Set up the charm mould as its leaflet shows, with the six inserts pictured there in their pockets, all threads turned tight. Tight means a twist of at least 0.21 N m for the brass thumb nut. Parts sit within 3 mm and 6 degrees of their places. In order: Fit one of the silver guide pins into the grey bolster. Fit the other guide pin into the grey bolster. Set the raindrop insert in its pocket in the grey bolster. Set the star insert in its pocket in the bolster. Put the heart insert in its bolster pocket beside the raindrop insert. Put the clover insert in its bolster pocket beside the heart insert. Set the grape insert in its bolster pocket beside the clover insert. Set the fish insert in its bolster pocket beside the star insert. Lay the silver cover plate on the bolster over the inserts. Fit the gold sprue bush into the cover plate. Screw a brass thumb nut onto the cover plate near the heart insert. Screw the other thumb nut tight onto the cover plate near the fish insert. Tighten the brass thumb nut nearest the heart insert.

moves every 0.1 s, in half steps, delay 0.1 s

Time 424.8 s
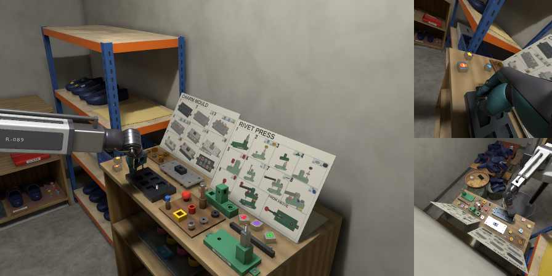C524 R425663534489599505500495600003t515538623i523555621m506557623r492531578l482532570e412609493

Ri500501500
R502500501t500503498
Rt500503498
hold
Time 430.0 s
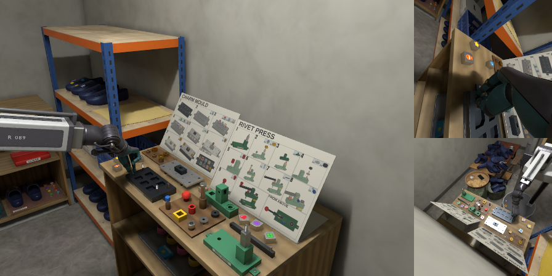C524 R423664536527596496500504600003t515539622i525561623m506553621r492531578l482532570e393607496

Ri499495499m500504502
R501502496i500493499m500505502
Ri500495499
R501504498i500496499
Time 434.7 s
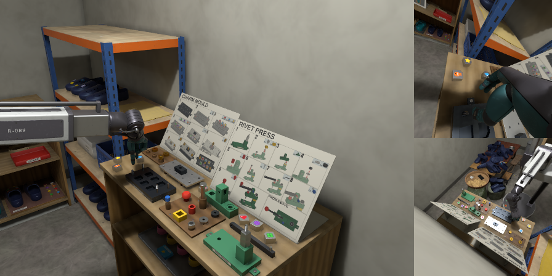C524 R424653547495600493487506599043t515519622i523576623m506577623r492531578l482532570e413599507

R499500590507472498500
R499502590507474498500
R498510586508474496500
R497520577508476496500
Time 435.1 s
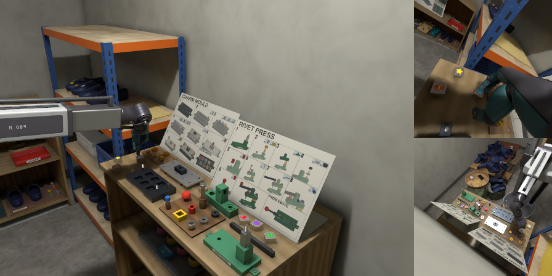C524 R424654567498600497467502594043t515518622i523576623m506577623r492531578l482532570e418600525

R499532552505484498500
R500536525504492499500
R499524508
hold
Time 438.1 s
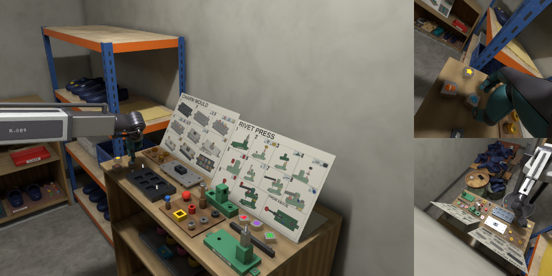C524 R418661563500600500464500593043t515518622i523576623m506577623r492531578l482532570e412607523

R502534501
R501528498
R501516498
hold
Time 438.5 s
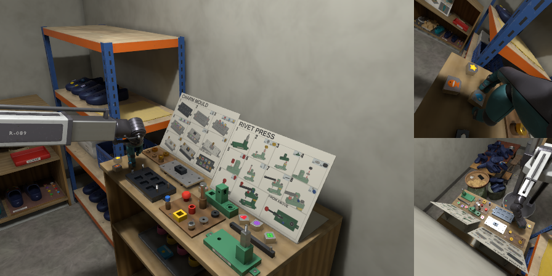C524 R417668563500600500464500593043t515518622i523576623m506577623r492531578l482532570e412612523

hold
Rt500502500i500499500m500498500
Rt500505500i500495500m500495500
Rm500495500
Rt500504500i500495500m500495500
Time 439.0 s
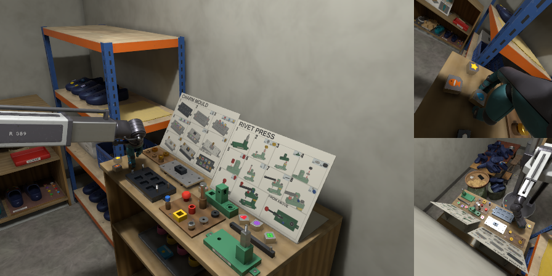C524 R417668563500600500464500593035t515522622i523572623m506573623r492531578l482532570e412612523

Rt500504500i500495500m500495500
hold
Rt500500499i500499500m500499500
Rt501511497i500495499m500495498r500499498l501500499
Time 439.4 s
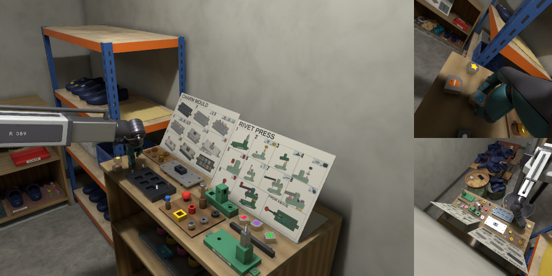C524 R417668563500600500464500593030t515524622i523569623m506569623r492531578l482532570e412612523

Rt502522493i499489498m499489496r500499496l502499496
Rt503529489i498485496m499486494
R503496499500502500500r500499496l502499496
R503480499500506500500t503527490i498484496m500485495r500499496l501499496
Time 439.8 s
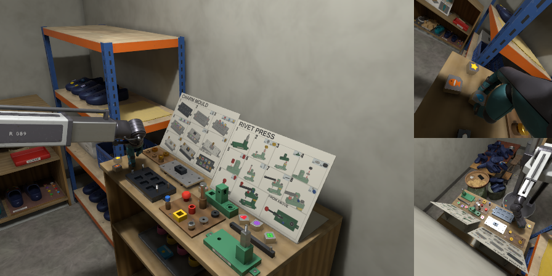C524 R417668563500600500465500594026t515527621i523568623m506568622r492530575l483531566e412612523

R503462499500516500500t503526490i499485496m500486495r500499496l501499496
R506454496500536500500t503524491i499486497m500487496r500499496l501500496
R510454491500554500500t502521493i499489498m499489496r500499496l501500497
R514458484502562501500t502518494i499490498m499490497r500499496l501500497
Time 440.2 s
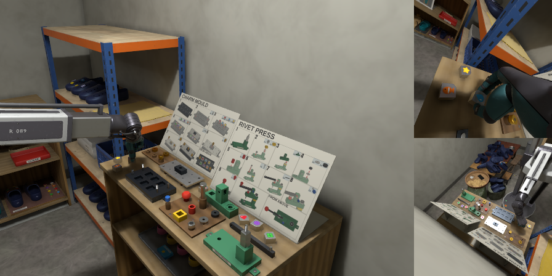C524 R419659562500600499490500599026t515526621i524568623m506568623r492529570l484530560e406604519

R518462479500564500500t501515495i499492498m499492497r500499496l500500498
R521470476500566500500t501512497i499493499m500493498r500499496
R524476472501566498500t501511497i499494499m500494498l500501499
R527482469501564498500t501513497i499493499m500493498r500500497l500501499
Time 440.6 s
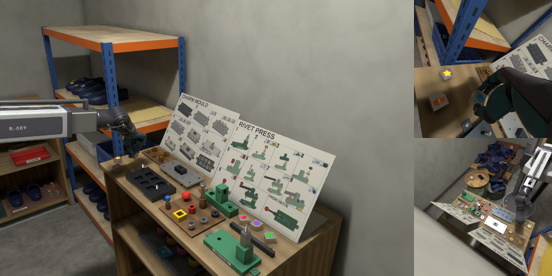C524 R422653557499600500533500594027t515526622i524568623m506568623r492528566l483530558e399599514

R531488466499564497500t501513497
R531494466499564497500t501512497m500494498
R531496466498564499500t501511497i499494499r499501498
R531498466498566499500t501510497m500495498
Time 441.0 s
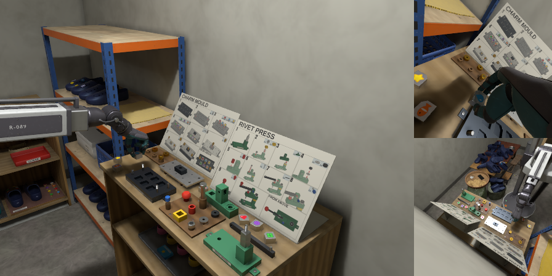C524 R428650550499600501573500568027t515525622i524568623m506568623r492528564l483531557e392597512

R531500466499566497500i499495499
R531502466499564497500t501509498
R531502464498564499500t501512497i500494499m500494498
R533500465498566499500t501515496i499492498m499493498
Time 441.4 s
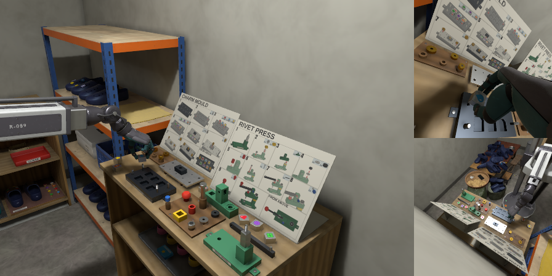C524 R434650543500600501597500525028t515525622i523568623m507568623r492529564l483531557e390597514

R533500467498566499500t501516495
R531502466498566499500
R531504464498566499500t502518494i499491498m500491497
R533508465498564499500t502519494i499490498m500490497
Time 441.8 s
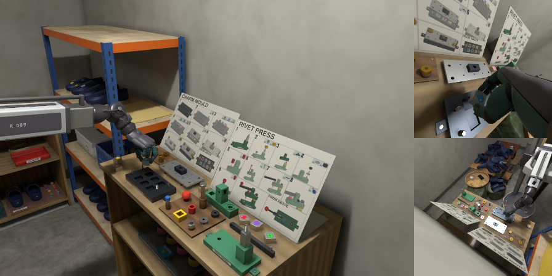C524 R441650535500600502597501476027t515526622i523568623m506568623r492529564l483531557e394597520

R533512467497564501500t502520494i499489498
R530520468497566501500
R527528469498562499500t502519494
R518538479497540501500t502517495i499490498m500491497
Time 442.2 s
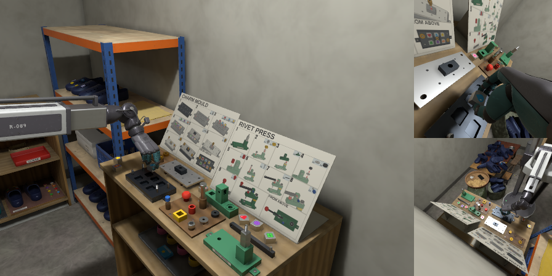C524 R447654528500600501574501433027t515526622i523568623m506568623r492529564l483531557e404599526

R510544491497516501500t502515496i499492498m500492497
R505530498t501513496m500493497
Rt501512497i499493499m500494498
Rt501513496
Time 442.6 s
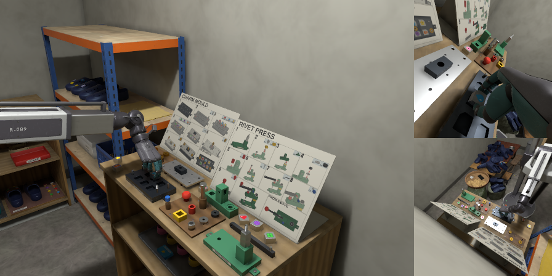C524 R449661526500600500565500424027t515525622i523568623m507568623r492529564l483531557e409606528

Rt502516495i499491498m499492497
Rt501515495i499492498
Rt501513496i500493498m499493498
R501500498500502500500t501514496
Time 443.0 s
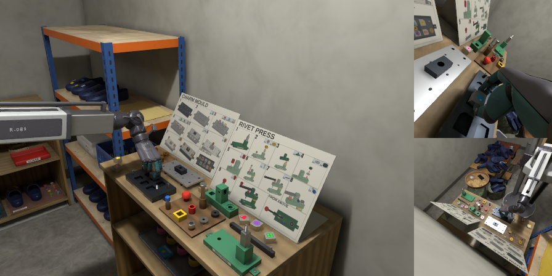C524 R448661526500600500565500424027t515525622i523568623m506568623r492529564l483531557e409606528

Rt502519494i499490498m500491497
Rt502522493i498489498m500489496
Rt502523492i498488497
R502504501
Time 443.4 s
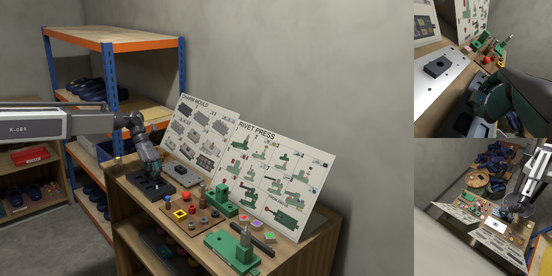C524 R448661526500600500564500424027t515526622i523568623m506568623r492529564l483531557e409606528

R500508500500502500500t502520494i499489498
R500510500t502519494m499490497
R502510501502502501500i499490498
R502514501t502517495i499491498m500492497
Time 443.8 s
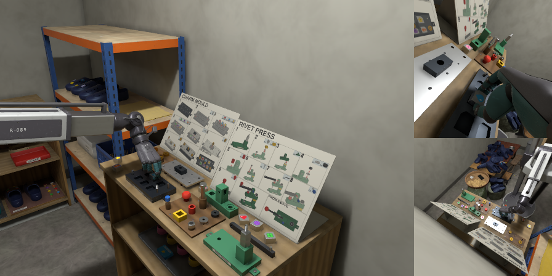C524 R448662526500600500564500423027t515526622i523568623m506568623r492529564l483531557e409608528

R503514499t501514496i499492498m500493497
R501508498t501512497i499493499m500494498
Rt501511497i499494499
Rt501513497i499493499
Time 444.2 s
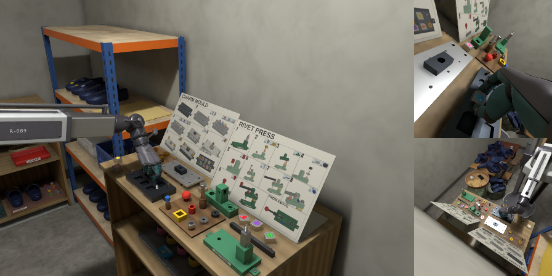C524 R448665526500600501563501423027t515525622i523568623m506568623r492529564l483531557e409609528

R502502501t501512497
Rt501511497i500494499m500494498
Rt501510498m500495499
Rt501505499i500497499m500497499r500500499
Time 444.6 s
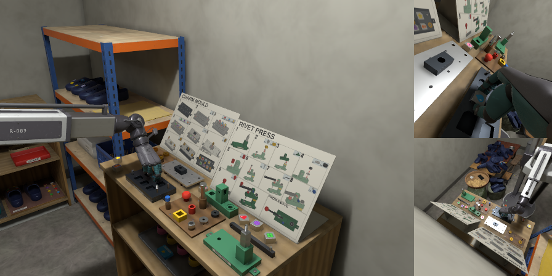C524 R448665526500600501563501423027t515525622i524568623m506568623r492529564l483531557e409609528

R503500499t499500500i499500500m499500500r500499500
R503498499t500499500i499501500m500501500r499500500
R502496501r500501500
R500484500i500501500m500501500r500501500
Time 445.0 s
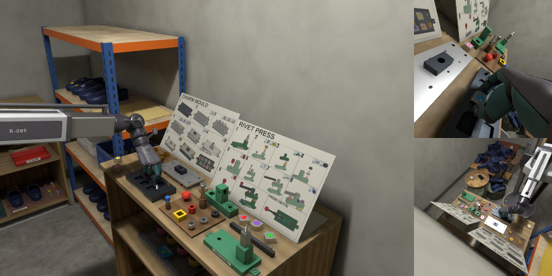C524 R448664526500600501563501423031t515523622i523569623m506569623r492528565l483531557e409609528

R500462500500498500500t500499500i500501500m500501500r500500499
R490448511500484500500t500497500i500505500m500504500r500500502l500500502
R469444529500460500500t500498500i500504500m500503500r500501505l500499505
R451454544500442500500i501502500r500501506l500500509
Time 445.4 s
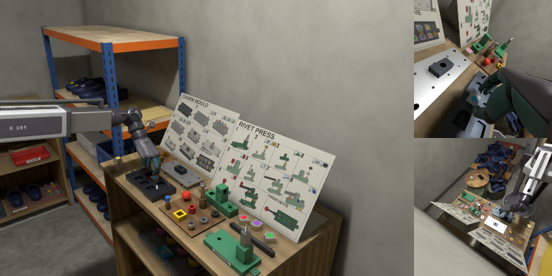C524 R446656528500600501570501429035t515522622i523572623m506572623r492529566l483531558e407603528

R441474554500438500500l500500505
R437490561500436500500r499501503l500500505
R436498563500434500500r499501503l500500504
R435500560502436501500l501500504
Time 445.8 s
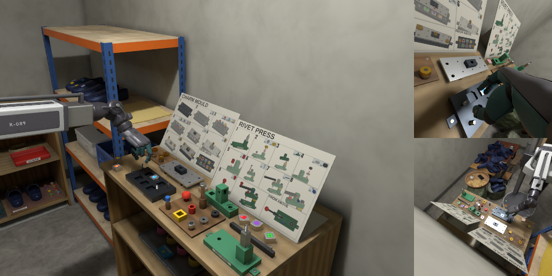C524 R433650541500600500595500470036t515522622i524573623m506573623r492530573l482530565e391597527

R435500560502436501500r500501503l501501502
R434502562502434501500r500501503l501501502
R434502562501436503500l500501502
R434502562501436503500l500501502
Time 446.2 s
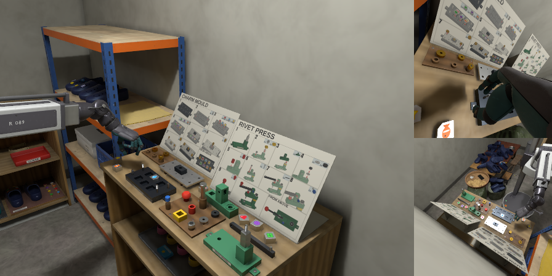C524 R418650555501600500598500519036t515522622i524573623m506573623r491531577l482531568e377597526

R436504563501434503500
R437510561502434501500l500501502
R438522559501436503500
R450536546503446503500
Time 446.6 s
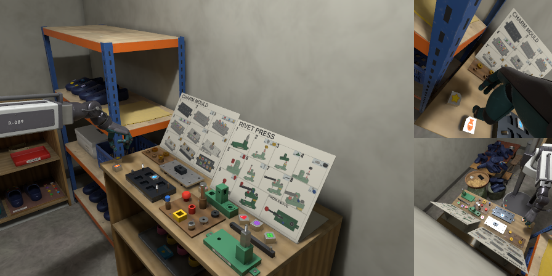C524 R403652568501600499578500563036t515522622i524573623m506573623r491532578l482532570e370597527

R473546529503466503500
R489542513501484503500
R499522504502494501500
hold
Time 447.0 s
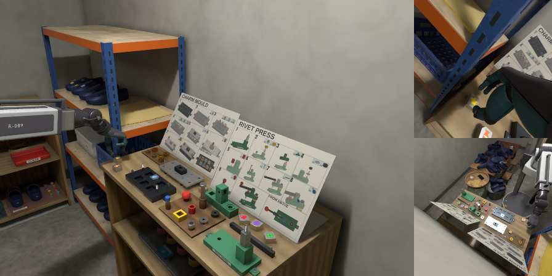C524 R397660574500600499561500579036t515522622i524573623m506573623r491532578l482532570e370604529

hold
hold
hold
R501516498499498502500t500498500i500503500m500503500
R500534500t500497500m500504500
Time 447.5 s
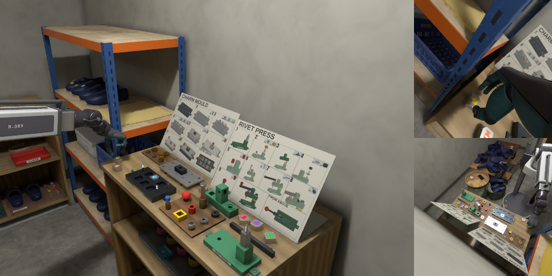C524 R397662574500600500561500579037t515521622i524574623m506574623r491532578l482532570e370606529

R502536501
R503530499
R501516498
R501506498
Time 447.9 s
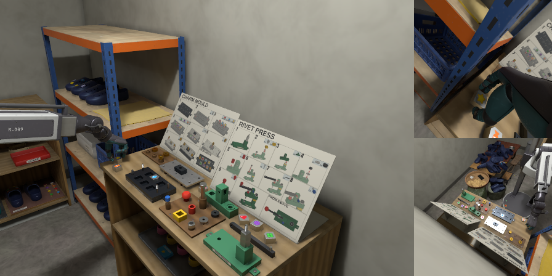C524 R397668574500600500561500580042t515519622i524576623m506577623r491532578l482532570e370611529

hold
hold
Rt500503500i500496500m500498500
Rt500506500i500493500m500494500
Ri500493500
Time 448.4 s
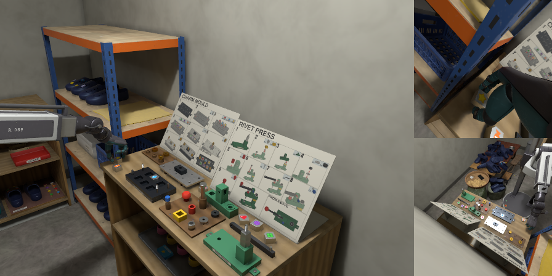C524 R397668574500600500561500580039t515520622i524574623m506576623r491532578l482532570e370611529

Rt500505500i500495500m500494500
Rt501500500m500499500
Rt501511497i499492499m500494498r500499498l501500499
Rt502522493i498487497m500490496r500499496l501499497
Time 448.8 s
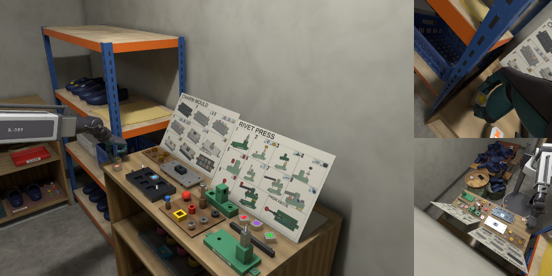C524 R397668574500600500561500580029t515525622i524568623m506570623r491532578l482532570e370611529

Rt503526490i498486496m500488495l502499496
R503496499t503523492i498487497m500490496r500499496l502500496
R503480499m499489497r500499496l502500496
R505462498t503522493r500499496l501499496
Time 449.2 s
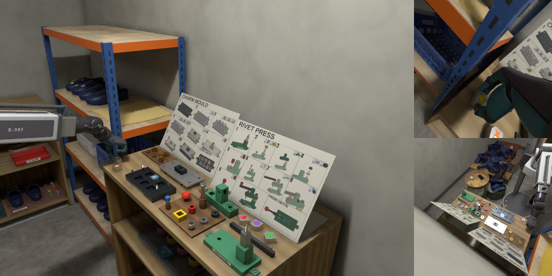C524 R397667574500600500561500580026t515526621i524568623m507569622r492531574l483531565e370611529

R515440488500502500500t502520493m499490497r500499496l501499496
R530426474500506500500t502517495i499489498m500492498r500499496l501500496
R549438456500508500500t501513496i499491498m500494498r500499496
R564460442500508500500t501511497i500492498m500495498r500499496l500500498
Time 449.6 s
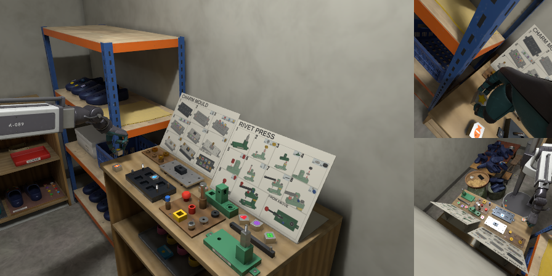C524 R403653568500600500563500577027t515526622i524568623m506569623r492529569l484530560e374599524

R573480434500508500500t501508498i500494499m500496499r500500496l500500498
R576492431500508500500t501508498m500497499r500500496
R577500429500508500500t501512497i499493499m500495499
R575502429500508500500r500500497
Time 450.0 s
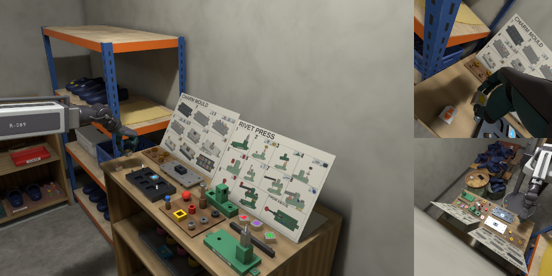C524 R417650555499600501567500574028t515525622i524567623m506569623r492529566l483530557e382596515

R575500430498508499500t501511497
R576500431498508499500t501510498i499494499m500496499
R577500429498508499500t501508498
R577500429498508499500i499495499m500497499
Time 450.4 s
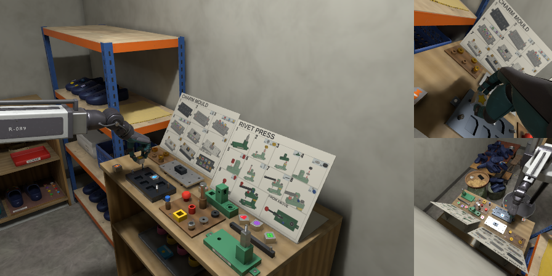C524 R434650540499600501571500570028t514525622i524567623m506569623r492529565l483530557e395596504

R576502431501508498500t501507498r500501499l501501502
R574508432501508498500i499496499r499501500l501501503
R568524437498508499500t502508498i499495499
R558538448498508499500t502512497i499494499m499495498
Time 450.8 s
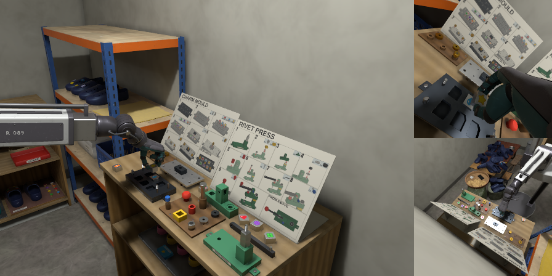C524 R450651524500600501575500566028t514525622i524567623m507569623r492530566l483531558e408597492

R534544469t502515496i499492499m499494498r500500497l500500501
R512540489t502516495i499491498m500493497l500500499
R503524499m500494498
Rt501513496i499492498
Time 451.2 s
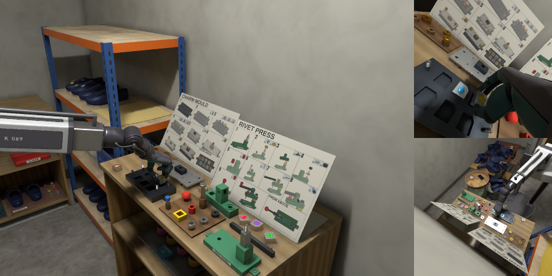C524 R456660518500600500577500564027t515526622i524567623m506568623r492529565l483531557e414605488

R500502500
Rt501516495i499490498m500493498
Rt502519495m500492498
Rt502519494i498489498m500492497
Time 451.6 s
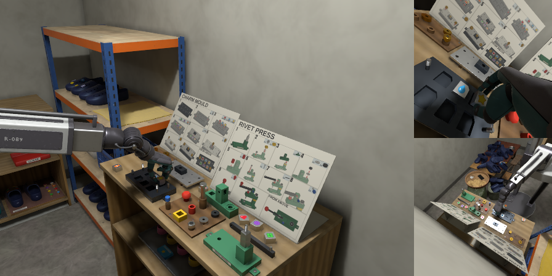C524 R456661518500600500577500563027t515525622i524567623m506568623r492529564l483531557e414605488

hold
Rt502516495i498490498m499492497
Rt502514496i499491498m499494498
Rt501512497i499492498m500495498
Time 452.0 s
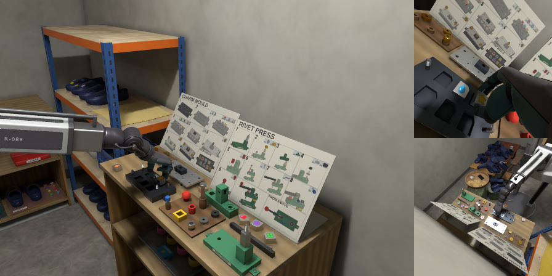C524 R456661518500600500577500563027t515526622i524567623m506568623r492529564l483531557e414605488

Rt501511498i500493499m500496499
R501500503t501511497m500495499
Rt501513496i499492498
Rt501511497i499493499
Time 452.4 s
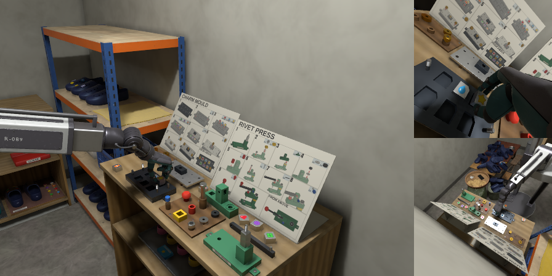C524 R456661519500600500577500563028t515525622i524567623m506569623r492529564l483531557e414605488

Rt501509498i499494499m500496499
hold
R500502500500502500500t501507498i499495499m500497499l501500501
R500504500501506496500t501506499i499496499r499500500l501500503
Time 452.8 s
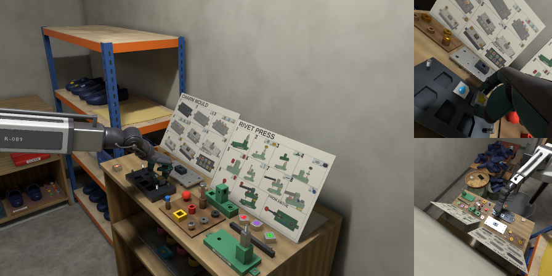C524 R456661519500600500577500563028t514525622i524567623m507569623r492529564l483531557e414605488

R500506500501506496500m499498499r500500501l501500504
R502510501t501508498r500500502
R502512501t502511497i499494499m500496499r500500499l501500502
R502516501t502514497i499493499m500495499r500500497l501500500
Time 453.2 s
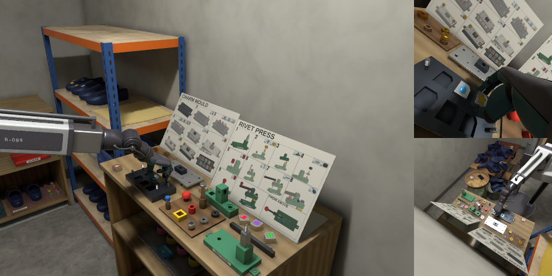C524 R456663519502600501579498561028t515525622i524568623m506569623r492529567l483531559e413608488

R500514500t502515496i499491498m500493498l501500499
Rt501514496r500500496l501500499
Rt501511497i499492499m500495498l500500499
R502502501t501510498i499493499
